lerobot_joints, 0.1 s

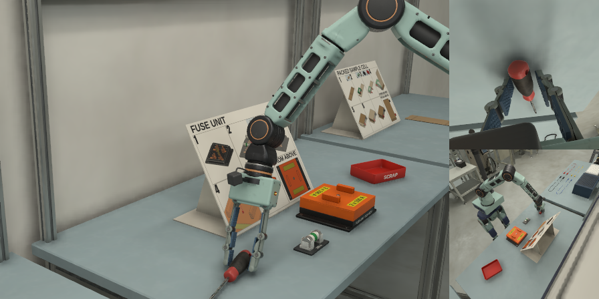R joints -19 53 11 94 27 29 81, 479 354 30, -6 38 -92, -98 -20 -2, 46. Torso joints 443. Base. Camera -148 1289 610, 56 -78 -29, -81 -59 2
{"j1.pos": -19.4, "j2.pos": 53.0, "j3.pos": 11.5, "j4.pos": 94.2, "j5.pos": 26.8, "j6.pos": 29.3, "j7.pos": 81.2, "grip.pos": 33, "t1.pos": 443.0, "forward.pos": 0.0, "left.pos": 0.0, "turn_left.pos": 0.0}

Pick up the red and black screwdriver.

{"j1.pos": -4.6, "j2.pos": 57.9, "j3.pos": 23.8, "j4.pos": 95.7, "j5.pos": 32.0, "j6.pos": 28.2, "j7.pos": 67.2, "grip.pos": 33, "t1.pos": 443.0, "forward.pos": 0.1, "left.pos": 0.1, "turn_left.pos": 0.0}
